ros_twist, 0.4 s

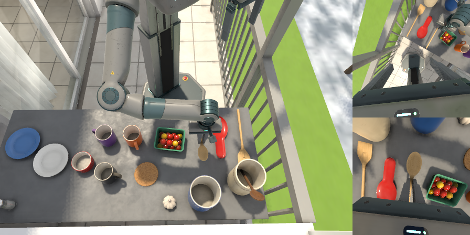R 599 -280 913, 4 -3 -100, -56 -83 0, 9. L 442 -21 1298, 0 0 -100, 0 -100 0, 128. Camera 817 -596 1867, -36 28 -89, 61 79 0

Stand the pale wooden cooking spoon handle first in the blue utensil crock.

right_twist: {linear: {x: 0.051, y: -0.029, z: 0.211}, angular: {x: -0.11, y: -0.20, z: 0.10}}
right_gripper: {position: 0.000}
left_twist: {linear: {x: 0.000, y: 0.000, z: 0.000}, angular: {x: 0.00, y: 0.00, z: 0.00}}
left_gripper: {position: 0.128}
